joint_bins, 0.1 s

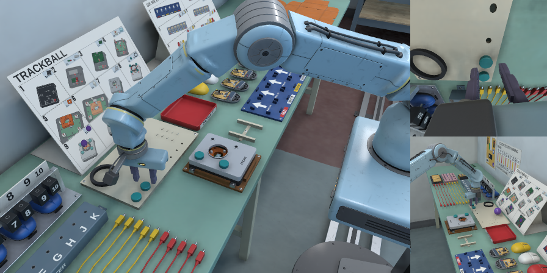R joints -34 65 -13 69 0 56 78, 629 297 48, 0 -1 -100, -96 -27 1, 34. Torso joints 580. Camera 218 753 680, 34 -68 -65, -90 -44 0

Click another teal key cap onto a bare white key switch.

128 128 128 127 128 128 128 119 128
